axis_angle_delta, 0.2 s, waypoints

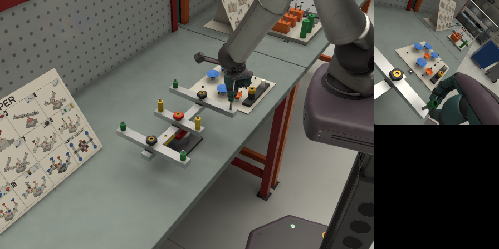R 385 -43 168, 0 0 -100, 1 -100 0, 10, tips 14 34 124, 24 59 125, 7 59 126, -10 43 56, -22 42 51. Base. Camera 165 952 909, 27 -71 -65, -94 -35 0

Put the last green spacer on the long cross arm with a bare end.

position: -0.2 0.0 -0.5; rotation: 0.66 -0.11 0.74 0.3; gripper: 0.0; thumb: 0.2 1.1 -0.3; index: -0.1 -0.6 -0.2; middle: 0.0 -0.5 -0.2; ring: 0.0 0.0 0.0; little: 0.1 0.0 0.0
base: 0.0 0.0 0.0
